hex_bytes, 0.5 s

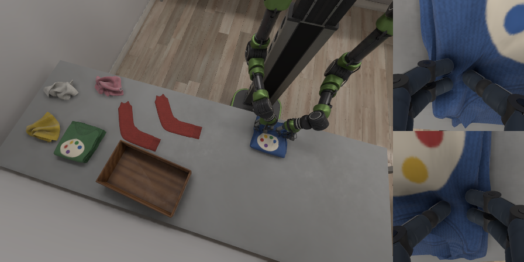R 396 1030 388, -1 100 -5, -96 0 28, 16, tips 0 -17 146, 12 16 147, -12 16 147. L 518 1030 352, -1 100 -6, -96 0 28, 10, tips 0 13 145, 12 -14 146, -12 -13 146. Base. Camera 1835, 1 94 34, 100 -1 0

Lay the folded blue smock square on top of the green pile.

6658077E9800800800D9F8008008008008008008008008006698027EA800800800E87800800800800800800800800800800800800
